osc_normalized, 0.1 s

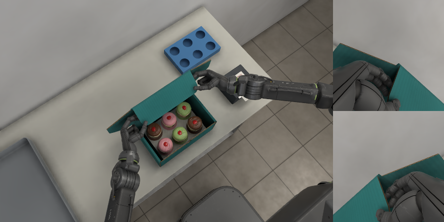R 577 -113 246, 19 98 -7, 97 -20 -15, 16, tips 17 28 103, 19 60 105, 5 54 102, -8 34 53, -18 33 48. L 578 106 246, 19 -98 -8, -97 -20 16, 17, tips 16 -27 102, 19 -60 104, 5 -54 102, -8 -34 54, -18 -33 49. Base. Camera 309 212 1139, 26 -20 -94, -59 -80 1

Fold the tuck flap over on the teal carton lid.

[-0.008, -0.059, 0.008, 0.000, 0.000, 0.000, 0.25, -0.011, 0.002, -0.001, 0.006, -0.020, -0.004, 0.000, -0.018, -0.001, 0.000, 0.000, 0.000, 0.000, 0.000, 0.000, -0.007, 0.064, 0.010, 0.000, 0.000, 0.000, 0.27, -0.005, 0.007, 0.004, 0.000, 0.019, 0.001, 0.000, 0.012, 0.002, 0.000, 0.000, 0.000, 0.007, 0.000, 0.010, 0.000, 0.000, 0.000]
